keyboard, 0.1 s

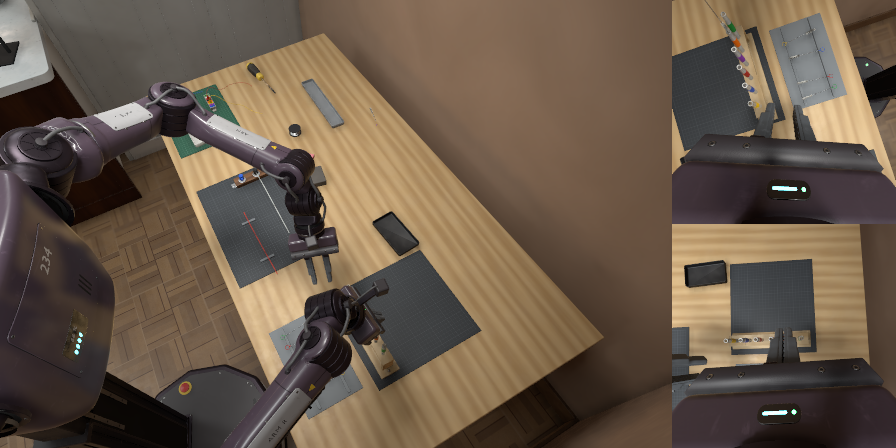R 49 891 349, 46 85 27, 51 0 -86, 1. L -78 944 475, 14 86 -48, -99 10 -11, 26. Base. Camera 1905, -4 83 55, 100 5 0

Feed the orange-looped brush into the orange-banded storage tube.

R> d1 f4 x1
